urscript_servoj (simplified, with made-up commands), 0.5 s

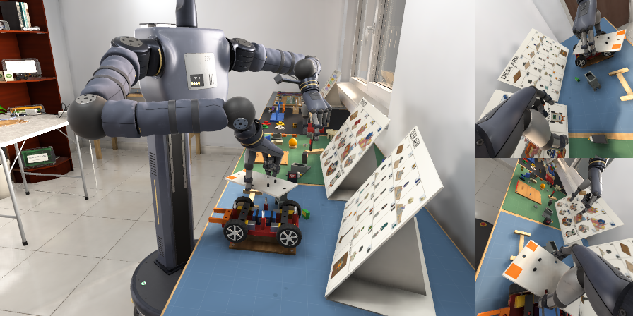R joints 64 43 -72 99 98 -66 -48, 479 -101 882, 0 0 -100, -9 100 0, 86, tips 15 -2 125, 24 99 125, 6 99 125, -10 42 56, -22 42 51. L joints 63 71 -69 135 58 -62 38, 430 200 942, 1 0 -100, -87 50 0, 46, tips 15 -5 124, 15 -88 125, 6 -44 74, -10 -40 66, -22 -39 60. Torso joints 680. Base. Camera 996 -686 1216, -68 66 -33, 70 72 0
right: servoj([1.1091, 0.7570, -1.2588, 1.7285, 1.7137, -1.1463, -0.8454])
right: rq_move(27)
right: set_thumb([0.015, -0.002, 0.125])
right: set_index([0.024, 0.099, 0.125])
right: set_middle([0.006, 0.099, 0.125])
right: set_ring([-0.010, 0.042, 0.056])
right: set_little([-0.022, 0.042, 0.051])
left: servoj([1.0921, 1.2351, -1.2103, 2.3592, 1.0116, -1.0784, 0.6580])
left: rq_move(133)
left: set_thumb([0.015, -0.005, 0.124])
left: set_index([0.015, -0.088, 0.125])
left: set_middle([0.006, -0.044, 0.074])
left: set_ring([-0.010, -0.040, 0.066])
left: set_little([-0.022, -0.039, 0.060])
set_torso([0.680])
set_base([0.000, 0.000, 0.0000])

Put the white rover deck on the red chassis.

right: servoj([1.1701, 0.6213, -1.2329, 1.3610, 1.8731, -1.4635, -1.3792])
right: rq_move(66)
right: set_thumb([0.017, 0.035, 0.123])
right: set_index([0.023, 0.079, 0.127])
right: set_middle([0.006, 0.079, 0.124])
left: set_thumb([0.015, -0.004, 0.124])
left: set_middle([0.006, -0.044, 0.073])
